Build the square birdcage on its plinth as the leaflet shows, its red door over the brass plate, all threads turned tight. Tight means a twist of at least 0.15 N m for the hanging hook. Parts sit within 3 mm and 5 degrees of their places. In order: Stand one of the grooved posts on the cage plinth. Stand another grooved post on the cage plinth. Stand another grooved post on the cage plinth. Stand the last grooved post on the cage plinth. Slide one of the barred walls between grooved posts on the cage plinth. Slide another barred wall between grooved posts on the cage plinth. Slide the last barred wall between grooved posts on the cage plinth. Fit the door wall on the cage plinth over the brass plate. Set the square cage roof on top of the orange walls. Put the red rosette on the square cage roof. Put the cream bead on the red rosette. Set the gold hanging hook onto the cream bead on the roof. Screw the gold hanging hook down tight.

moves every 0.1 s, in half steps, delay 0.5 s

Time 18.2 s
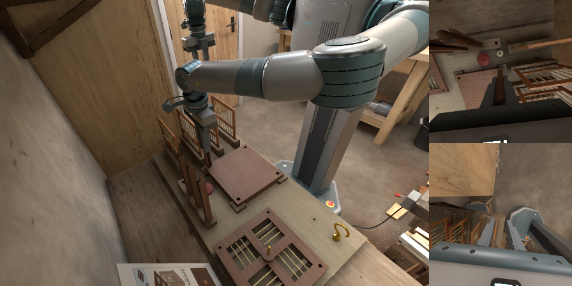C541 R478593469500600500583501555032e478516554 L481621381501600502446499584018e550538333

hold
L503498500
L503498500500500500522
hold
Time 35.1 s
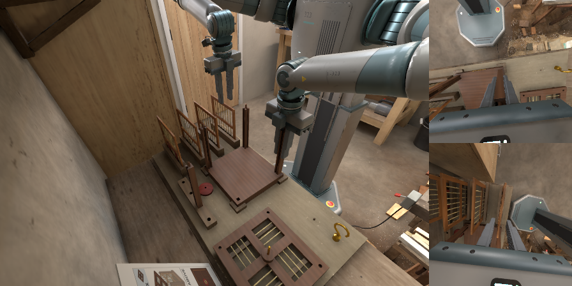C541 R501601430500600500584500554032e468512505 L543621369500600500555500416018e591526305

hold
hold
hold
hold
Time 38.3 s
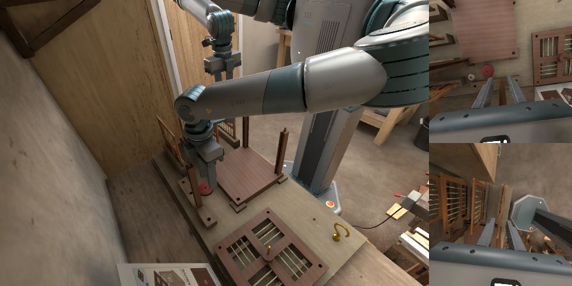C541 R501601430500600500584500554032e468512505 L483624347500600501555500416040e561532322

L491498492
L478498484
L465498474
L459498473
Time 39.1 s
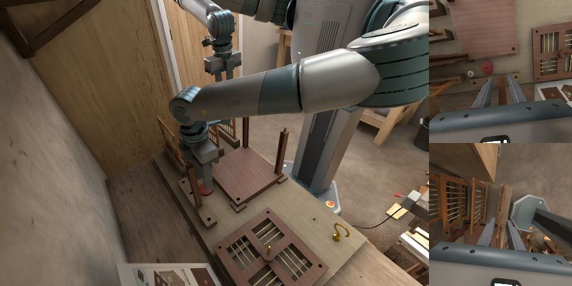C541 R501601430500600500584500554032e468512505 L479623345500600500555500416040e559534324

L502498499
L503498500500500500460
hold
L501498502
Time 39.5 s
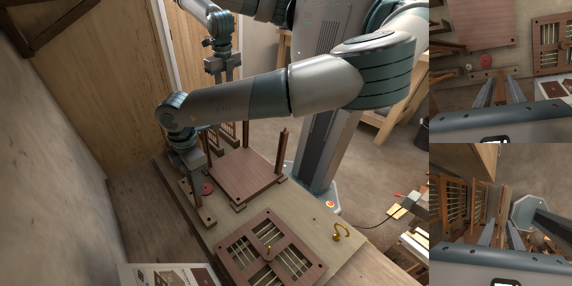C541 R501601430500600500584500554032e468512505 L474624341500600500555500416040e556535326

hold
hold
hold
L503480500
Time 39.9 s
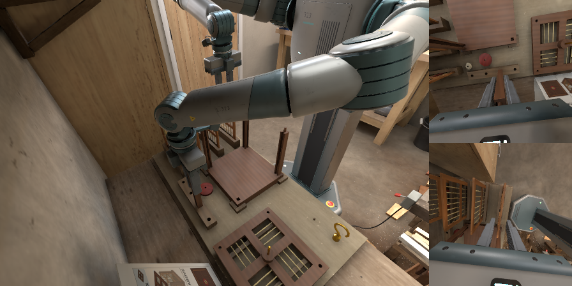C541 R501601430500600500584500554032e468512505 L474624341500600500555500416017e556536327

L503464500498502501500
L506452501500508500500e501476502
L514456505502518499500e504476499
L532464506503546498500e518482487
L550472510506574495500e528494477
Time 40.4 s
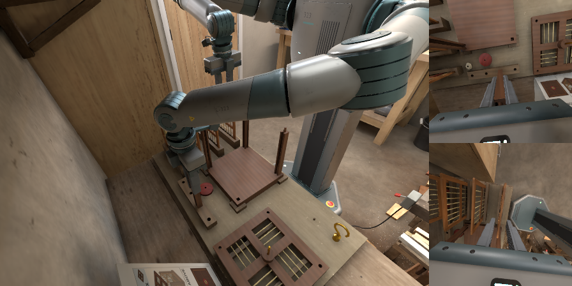C541 R501601430500600500584500554032e468512505 L473624341500600500555500416018e556536327

L566476511508600494500e533500470
L575482513511614492500e535502471
L580486512510620490500e529502475
L580488512508622487500e524500482
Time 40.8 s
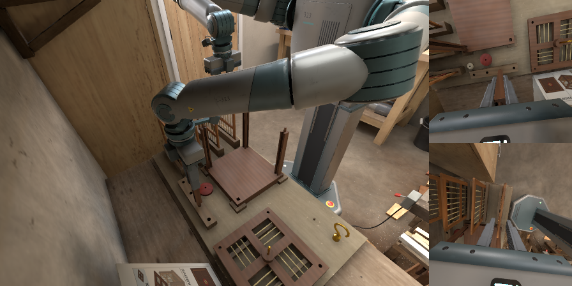C541 R501601430500600500584500554032e468512505 L474618341500600500551500414018e557532326

L578490511505616486500e518498487
L573494510502608486500e513500490
L560500507502590489500e510502493
L546506505501570492500e506504495
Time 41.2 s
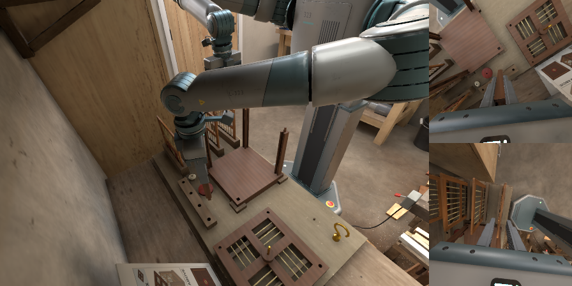C541 R501601430500600500584500554032e468512505 L483614343504600503503503400018e563530321

L530516503501542494500
L516520501500522497500
L506516501
hold
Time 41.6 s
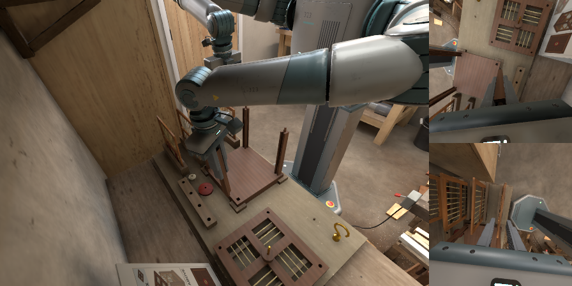C541 R501601430500600500584500554032e468512505 L496612344513599501439509421018e568529317

hold
hold
L502506503498498501500
L501514502
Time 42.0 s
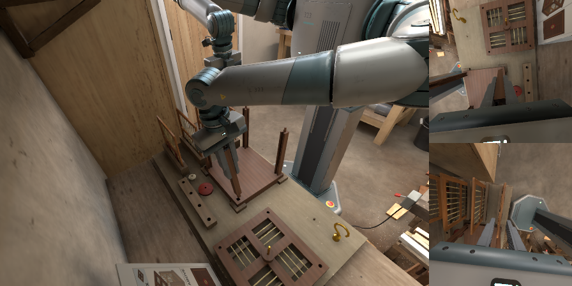C541 R501601430500600500584500554032e468512505 L502615345516599497417512445018e569531316

L498514504
L494508502
L490502503
L488504504
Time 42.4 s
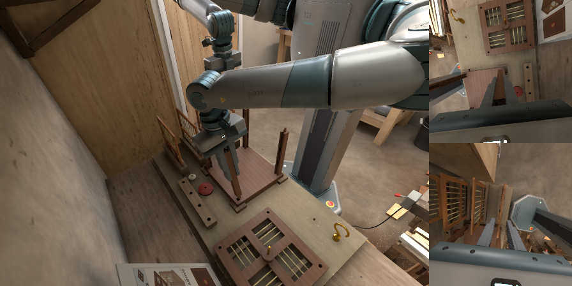C541 R501601430500600500584500554032e468512505 L502616345516599497417512445018e569531316

L497506502502500506500
L506504501502500513500
L516506498504500522500
L525506496506500528500
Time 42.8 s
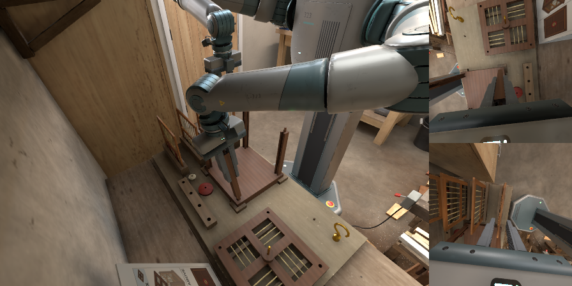C541 R501601430500600500584500554032e468512505 L502618345517599496418512444018e568532317

L524510495505500526500
L520514497504500519500
L512514499503500510500
L506512501
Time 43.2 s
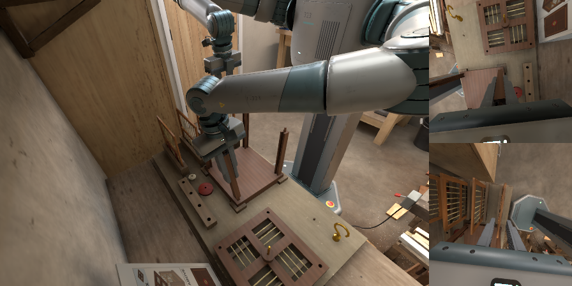C541 R501601430500600500584500554032e468512505 L502619345513599497417509445018e570533315

hold
hold
hold
hold
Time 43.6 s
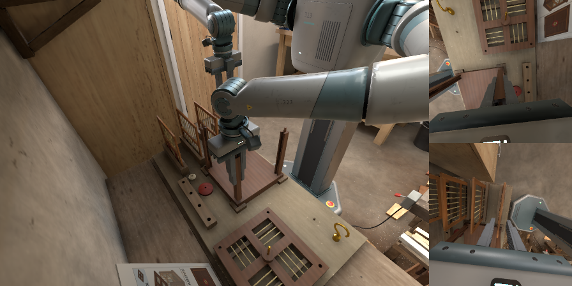C541 R502601430500600500584500554032e468512505 L506621344501600500417500445018e580535309

hold
hold
L504498502
hold
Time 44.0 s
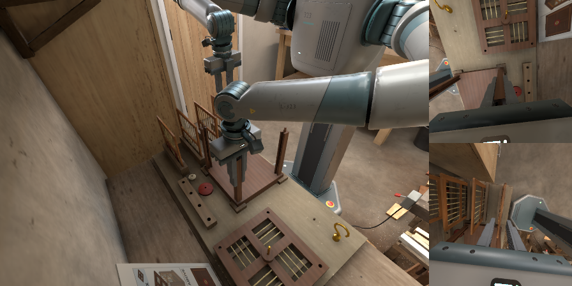C541 R501601430500600500584500554032e468512505 L506622344500600500417500445018e581535309

hold
hold
L501498502500500500522
hold
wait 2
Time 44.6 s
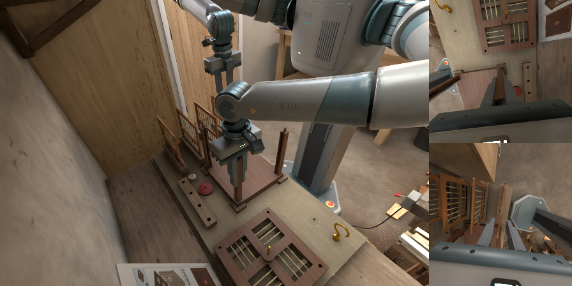C541 R501601430500600500584500554032e468512505 L506622344500600500417500445018e581535309

hold
hold
hold
hold
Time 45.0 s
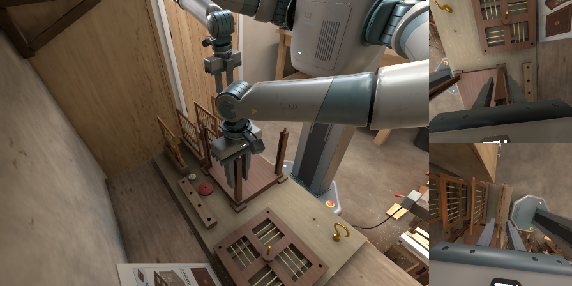C541 R501601430500600500584500554032e468512505 L506622344500600500417500445040e581535309

hold
hold
hold
hold
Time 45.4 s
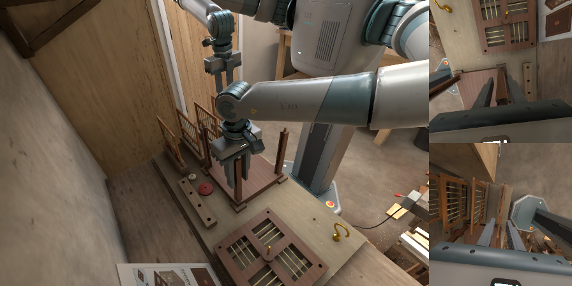C541 R501601430500600500584500554032e468512505 L506622344500600500417500445040e581535309

hold
hold
hold
hold
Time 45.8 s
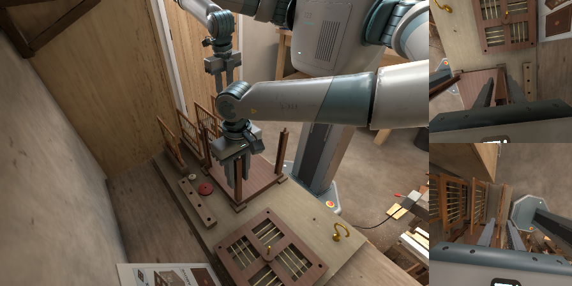C541 R501601430500600500584500554032e468512505 L506622344500600500417500445040e581535309

hold
hold
hold
hold
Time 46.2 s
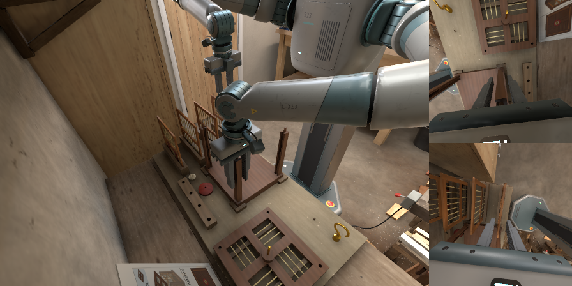C541 R501601430500600500584500554032e468512505 L506622344500600500417500445040e581535309

hold
hold
R501520502498498501500 L514498485
R500548500 L527498462e528494487
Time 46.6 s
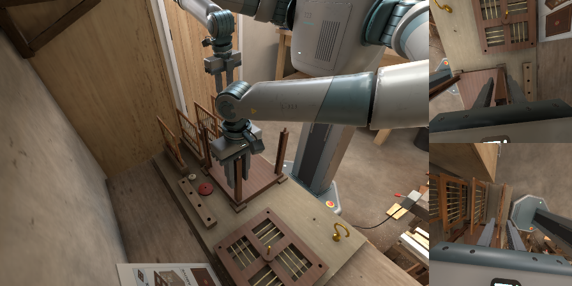C541 R501601430500600500584500554032e468512505 L506622344500600500417500445040e581535309

R502588499 L540496424
R502618499 L551496391
R503632500e485588476 L555508363
R503628500e489584476 L552522350
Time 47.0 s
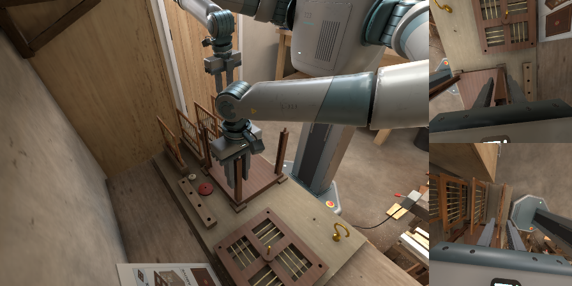C541 R501601430500600500584500554032e468512505 L506622344500600500417500445040e581535308

R503600500 L545532353
R501568502 L537532369497500500516
R500536503 L526526402
R501514504498500501468 L517516437e510510497
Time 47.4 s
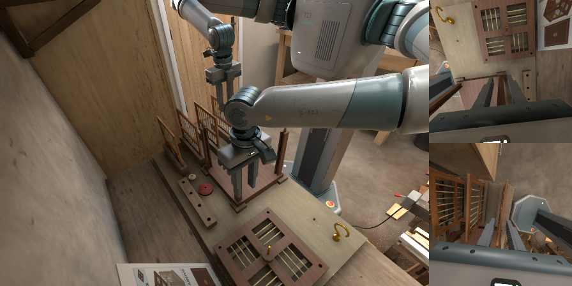C541 R501613429500600500583500555032e466520502 L511622334500600500417500445040e589535305

L509508468e500504500
Le494496502
hold
hold
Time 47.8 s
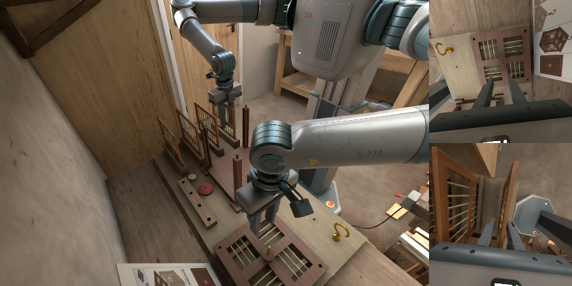C541 R501633429500600500583500555032e465533499 L520627307500600501417500445056e603539300

hold
hold
hold
hold
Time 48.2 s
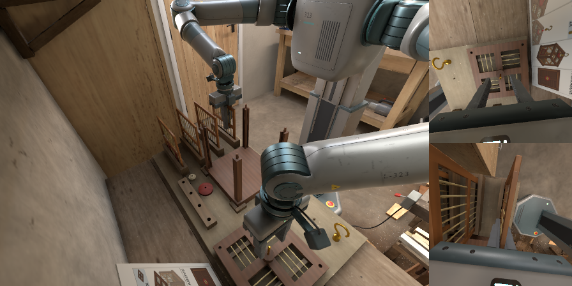C541 R501634429499600500583501555005e465534499 L521629300500600500417500445056e604539300

hold
L501496504
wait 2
R500482503
R500462503 L500498503
R501438502
R502424499500500500500e505448506
R505416476e508444487
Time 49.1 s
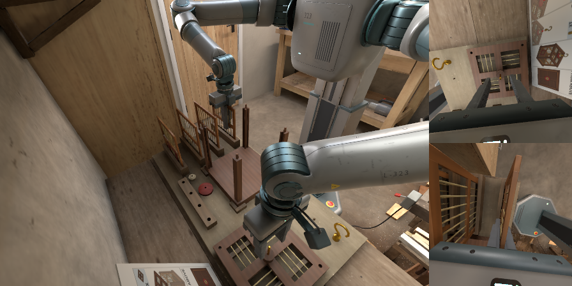C541 R501634429499600500583501555005e465534499 L521629301500600500417500445056e604539300

R508414451500502500500e511446462
R518416414499500498500e517452427
R526418388500498497500e524456402 L501498502
R539422373499490496500e532462386
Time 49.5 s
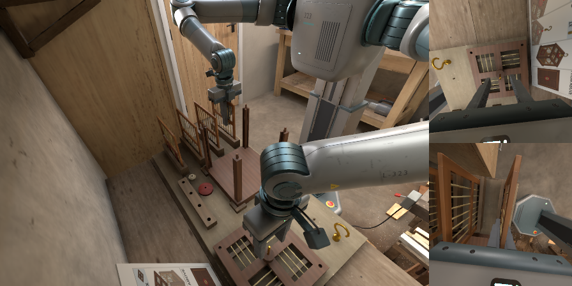C541 R501628429500600499583501555005e465531500 L521629301500600500417500445056e604539300

R551424369498482497500
R562426370496474498500
R569428375496466501500
R570426377496454501500
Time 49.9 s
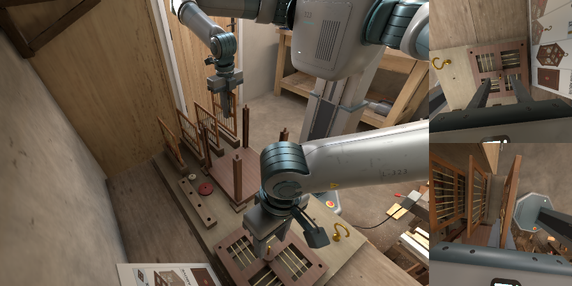C541 R503612417501600500584500555005e468519490 L521629301500600499417500445056e603538300

R567424379496442501500
R551418381496424501500
R536414388497406502500
R523412405498390504500e560488417
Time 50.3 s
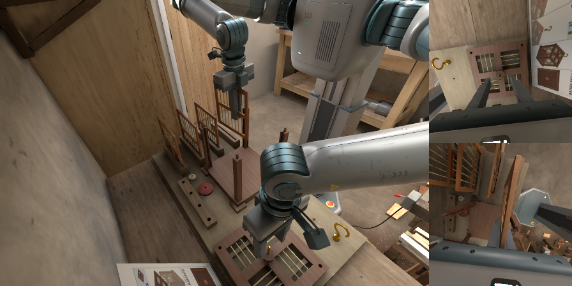C541 R513599394502600499576499566005e475514470 L521629300500600500417500445056e603539300

R520416424498382504500e556488428
R523424448499382506500e549486443
R531438464501388504500e542492453
R536464481500406503500
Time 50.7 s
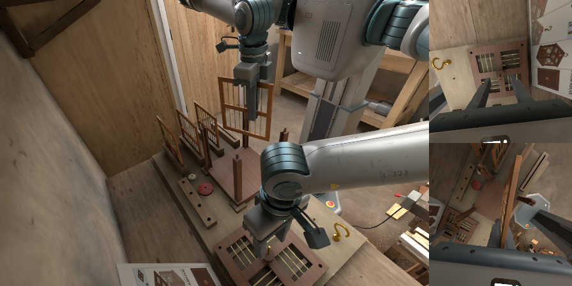C541 R522586374502600499543500590005e485511452 L521629300500600500417500445056e603539300

R536488491501428502500
R524510499500454500500
R512520503
R505518504
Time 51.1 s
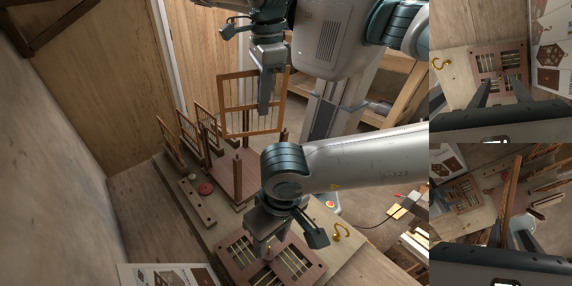C541 R525574363501600499484501599005e492509444 L521629300500600500417500445056e603538300

hold
hold
hold
hold
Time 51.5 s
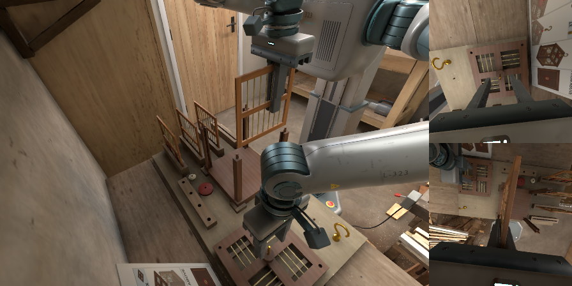C541 R530573361500600500446500584005e496510439 L521629301500600500417500445056e603538300

R501510504
R501522504
R501530504
R501528504
R501522504
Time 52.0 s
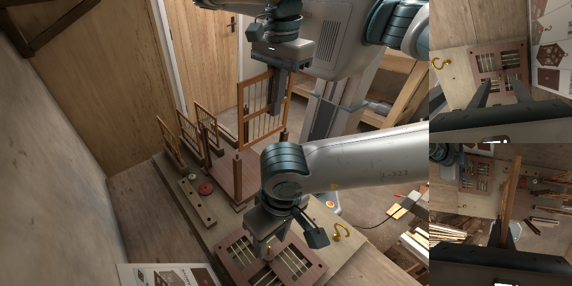C541 R531575361500600500445500584005e496511439 L521629301500600500417500445056e603538300

R501516504
hold
hold
hold
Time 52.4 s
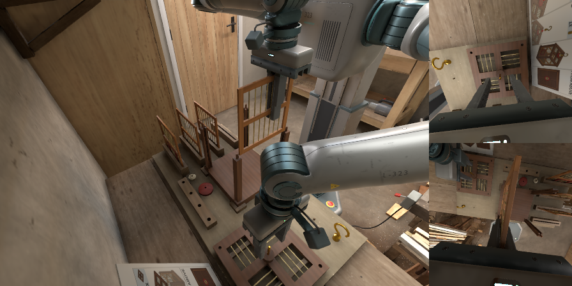C541 R531579361500600500445500584005e495513438 L521629301500600500417500445056e603538300

hold
R501514504
R501536504
R501570504
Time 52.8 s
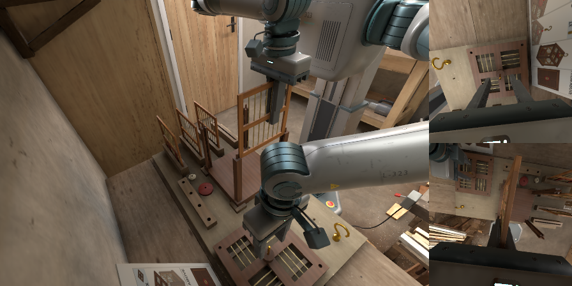C541 R531581361500600500445500584005e495515438 L521629301500600500417500445056e603538300

R501596502
R501616502
R501624502
R502624503
R502622503
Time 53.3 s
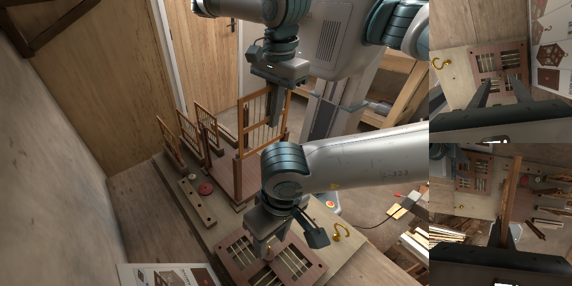C541 R531585361500600500445500584005e494516438 L521629301500600500417500445056e603538300

R502608503
R501592504e504556492
R501566504e505534494
R501544504e505522494
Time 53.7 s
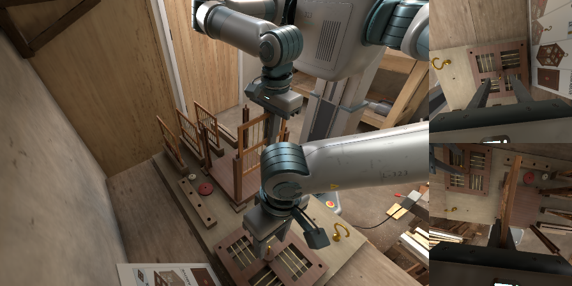C541 R531605361500600500445500584005e493527437 L521629301500600500417500445056e603538300

Re503516498
R502506503
hold
hold
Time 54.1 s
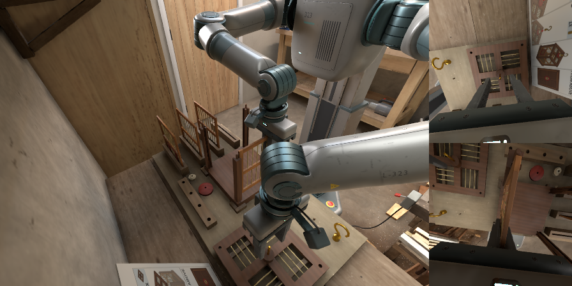C541 R531623361500600500445500584005e493539436 L521629301500600500417500445056e603538300

hold
R502498503500500500527
hold
hold
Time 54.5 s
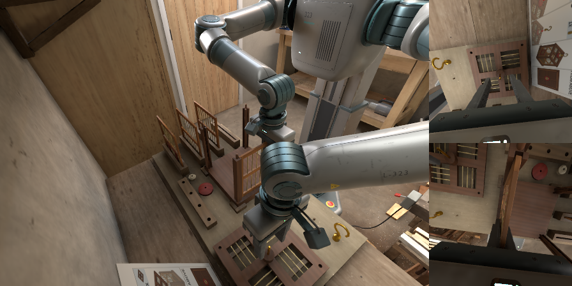C541 R531627361500600500445500584005e493541435 L521629301500600500417500445056e603538300

hold
hold
hold
R500480503
R500456503
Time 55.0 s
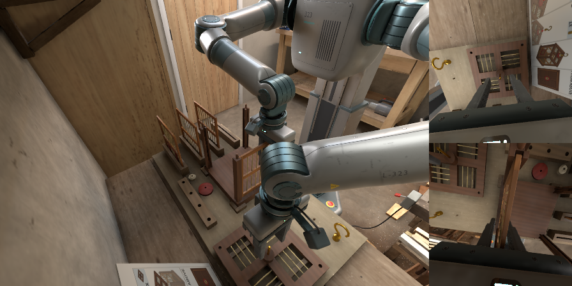C541 R531627361500600500445500584032e493541435 L521629301500600500417500445056e603538300

R500414503
R502382503
R501360504
R499358506500502500500
